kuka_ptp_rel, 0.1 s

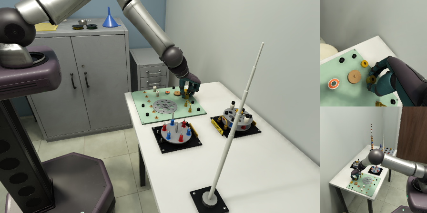R joints -7 68 -41 84 107 41 -98, 651 -151 22, 0 0 -100, 100 10 0, 19, tips 15 29 125, 24 62 126, 6 63 126, -10 40 66, -21 39 59. Torso joints 662. Base. Camera 151 -760 486, 42 71 -57, 87 -48 4

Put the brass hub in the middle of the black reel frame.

GRIP(3.3)
SET_thumb({thumb_x 0.9, thumb_y 4.7, thumb_z -0.8})
SET_index({index_x -0.6, index_y -1.2, index_z -0.4})
SET_middle({middle_x 0.0, middle_y -1.8, middle_z 0.2})
SET_ring({ring_x 0.1, ring_y 1.0, ring_z -0.9})
SET_little({little_x -0.7, little_y 0.9, little_z -0.6})
